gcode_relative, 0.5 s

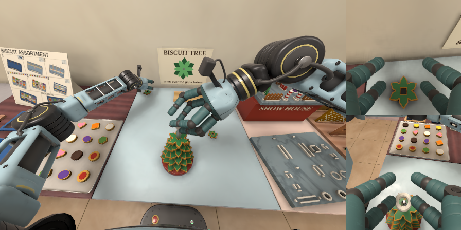R 315 0 245, -14 79 -60, 99 17 0, 19, tips 19 -17 131, 19 18 131, -19 18 131, -19 -18 131. L 756 205 57, 79 -8 -60, -10 -100 0, 49, tips 19 32 131, 19 -32 131, -19 -32 131, -19 32 131. Base. Head 3 47. Camera 133 4 460, 68 4 -73, 5 -100 0

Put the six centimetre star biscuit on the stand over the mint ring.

T1 G91 G1 X0.3 Y0.9 Z-18.9 A0.0 B0.0 C0.0 S19.0
T1 M100 (ring) 0.0 1.0 0.1
T2 G91 G1 X0.0 Y0.0 Z0.0 A0.0 B0.0 C0.0 S48.3
